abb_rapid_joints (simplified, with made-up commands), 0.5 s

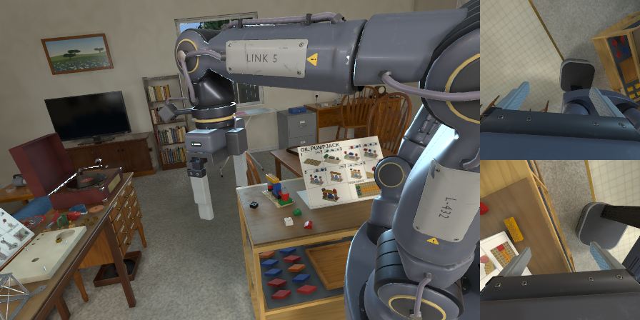R joints 28 -25 -66 119 -26 53 76, -43 -491 229, 0 0 -100, -34 94 0, 108. L joints -1 -2 9 88 -19 98 8, 350 272 463, 0 0 -100, 0 -100 0, 110. Torso joints 577. Base. Camera 124 606 661, 47 -82 -33, -88 -46 -11
T_ROB_R: MoveAbsJ [28.5,-25.3,-66.3,119.0,-26.2,53.3,75.6], v10, fine, tool0;
T_ROB_R: g_MoveTo 107.5;
T_ROB_L: MoveAbsJ [-1.2,-2.5,9.2,88.3,-19.4,97.5,8.4], v10, fine, tool0;
T_ROB_L: g_MoveTo 110.0;
Set_torso [577.3];
Set_base [0.0,0.0,0.0];

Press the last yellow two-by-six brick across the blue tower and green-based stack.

T_ROB_R: MoveAbsJ [28.6,-25.3,-66.2,119.0,-26.3,53.3,75.6], v200, fine, tool0;
T_ROB_L: MoveAbsJ [-1.2,-2.4,9.2,88.2,-19.4,97.5,8.4], v300, fine, tool0;
Set_base [-60.8,-87.2,7.4];
